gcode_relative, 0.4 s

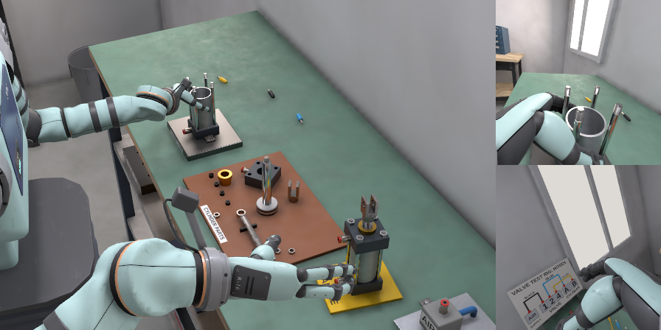R 410 -419 491, 72 57 -39, 63 -77 4, 81, tips 13 -10 103, 18 89 104, 3 90 105. L 444 512 113, 79 13 -59, 16 -99 -1, 64, tips 13 -1 105, 18 -78 106, 4 -77 106. Base. Camera 219 -938 1066, 18 76 -62, 97 -25 -3

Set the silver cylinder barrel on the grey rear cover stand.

T2 G91 G1 X0.6 Y-2.7 Z51.3 A0.0 B0.0 C0.0 S47.5
T2 M100 (thumb) -0.1 -2.6 0.1
T2 M100 (index) 0.0 9.3 0.0
T2 M100 (middle) -0.1 5.5 -0.4
